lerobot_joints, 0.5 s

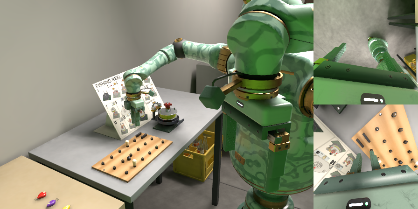R joints 106 77 -121 100 -115 83 165, 411 -463 97, 0 0 -100, -25 97 0, 25. L joints -3 133 18 105 164 -102 55, 391 372 401, 0 0 -100, 0 -100 0, 110. Torso joints 364. Base. Camera 639 707 670, -25 -89 -38, -96 29 -4
{"right_j1.pos": 106.4, "right_j2.pos": 77.0, "right_j3.pos": -120.6, "right_j4.pos": 100.2, "right_j5.pos": -115.2, "right_j6.pos": 82.8, "right_j7.pos": 164.6, "right_grip.pos": 22, "left_j1.pos": -2.8, "left_j2.pos": 132.8, "left_j3.pos": 18.0, "left_j4.pos": 104.7, "left_j5.pos": 164.1, "left_j6.pos": -102.3, "left_j7.pos": 54.9, "left_grip.pos": 100, "t1.pos": 363.9, "forward.pos": 0.0, "left.pos": 0.0, "turn_left.pos": 0.0}

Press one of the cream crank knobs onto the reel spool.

{"right_j1.pos": 98.1, "right_j2.pos": 62.0, "right_j3.pos": -117.0, "right_j4.pos": 91.5, "right_j5.pos": -111.1, "right_j6.pos": 76.3, "right_j7.pos": 158.7, "right_grip.pos": 22, "left_j1.pos": -2.8, "left_j2.pos": 132.7, "left_j3.pos": 18.0, "left_j4.pos": 104.9, "left_j5.pos": 164.0, "left_j6.pos": -102.2, "left_j7.pos": 55.0, "left_grip.pos": 100, "t1.pos": 364.5, "forward.pos": -0.1, "left.pos": -0.1, "turn_left.pos": 0.0}
